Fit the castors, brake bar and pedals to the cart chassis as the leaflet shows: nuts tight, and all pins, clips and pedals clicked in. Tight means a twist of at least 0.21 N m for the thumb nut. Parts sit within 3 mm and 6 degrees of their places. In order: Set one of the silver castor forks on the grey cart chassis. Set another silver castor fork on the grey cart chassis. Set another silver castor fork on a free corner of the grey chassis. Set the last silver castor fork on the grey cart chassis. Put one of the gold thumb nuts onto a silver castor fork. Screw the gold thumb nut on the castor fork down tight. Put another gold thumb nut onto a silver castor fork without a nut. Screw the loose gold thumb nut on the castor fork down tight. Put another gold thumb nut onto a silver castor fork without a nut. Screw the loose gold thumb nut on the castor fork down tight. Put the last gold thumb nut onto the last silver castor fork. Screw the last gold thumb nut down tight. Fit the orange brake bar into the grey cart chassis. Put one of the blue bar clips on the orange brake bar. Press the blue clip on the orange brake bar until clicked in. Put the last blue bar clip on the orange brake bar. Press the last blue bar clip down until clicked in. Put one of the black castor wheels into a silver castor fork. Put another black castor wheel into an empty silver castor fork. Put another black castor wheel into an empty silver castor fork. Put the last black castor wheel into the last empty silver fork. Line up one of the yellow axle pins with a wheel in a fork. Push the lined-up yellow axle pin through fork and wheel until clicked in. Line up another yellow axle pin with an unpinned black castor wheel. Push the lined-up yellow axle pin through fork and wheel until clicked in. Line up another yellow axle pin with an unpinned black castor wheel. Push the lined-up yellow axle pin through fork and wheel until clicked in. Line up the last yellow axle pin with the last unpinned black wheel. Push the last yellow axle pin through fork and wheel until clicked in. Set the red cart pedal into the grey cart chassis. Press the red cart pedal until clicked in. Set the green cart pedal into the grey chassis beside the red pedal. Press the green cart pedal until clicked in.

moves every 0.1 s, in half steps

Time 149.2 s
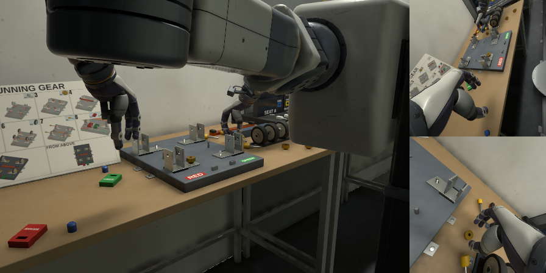C515 R530573537501600500438501578042t514519624i524575625m507575625r490541566l478539559e621501546 L463541407500600500487500401055t515488624i524418626m506419626r490459566l479461559e491490309

hold
hold
hold
R501512498e496500500
R501524498501502503500e496506500
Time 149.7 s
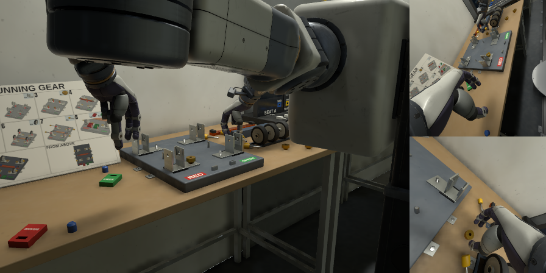C515 R530574537501600500438500578042t514519624i524575625m507575625r490541566l478539559e621502546 L463541407500600500487500401055t515488624i524418626m506419626r490459566l479461559e491490309

R501536498
R501538498
R498530499
R500520500
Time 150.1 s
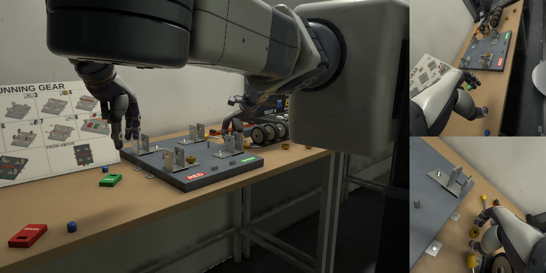C515 R530580536499600500439499579042t514519624i524575625m507575625r490541566l478539559e619505546 L463541407500600500487500401055t515488624i524418626m506419626r490459566l479461559e491490309

hold
R500504500
hold
R500500500
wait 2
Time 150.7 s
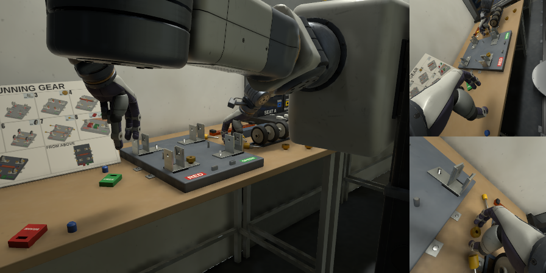C515 R530582536499600500439499579042t514519624i524575625m507575625r490541566l478539559e619506546 L463541407500600500487500401055t515488624i524418626m506419626r490459566l479461559e491490309

Rt501505500i500495500m500495500
hold
Rt500505500i500495500m500495500
Rt500504500i500495500m500495500
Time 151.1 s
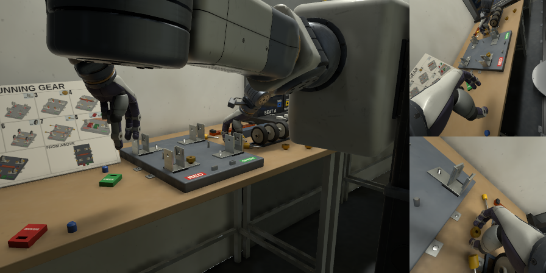C515 R530582536499600500439499579032t515523624i524570625m507570625r490541566l478539559e619506546 L463541407500600500487500401055t515488624i524418626m506419626r490459566l479461559e491490309

Rt500504500i500495500m500495500
Rt500504500i500495500m500495500
Rt500505500i500495500m500495500
Rt500505500i500495500m500495500
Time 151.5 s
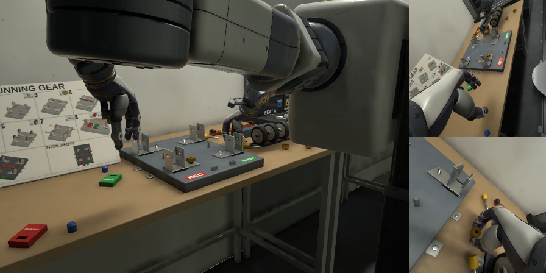C515 R530581536499600500439499579023t515527625i524565626m507565626r490541566l478539559e619506546 L463541407500600500487500401055t515488624i524418626m506419626r490459566l479461559e491490309

Rt500500499i500497500m500499500
Rt501508498i499497499m499497498r500500499
Rt501515496i499495498m499494497r500500497l501500497
Rt502521494i498492497m499492496
